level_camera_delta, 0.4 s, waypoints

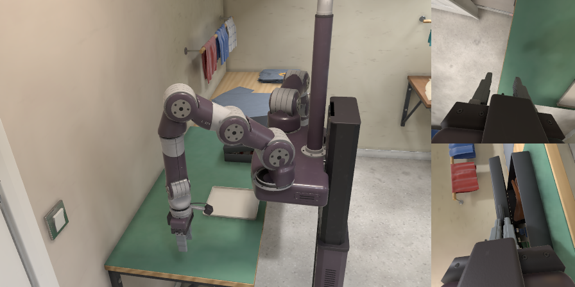R 245 936 1869, -68 9 73, 10 99 -2, 8. L -151 880 969, 0 100 0, 21 0 98, 48. Base. Camera 1040, -3 47 88, 100 6 0

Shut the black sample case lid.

R499505500500500503498 L499500500500500500500 B500500500
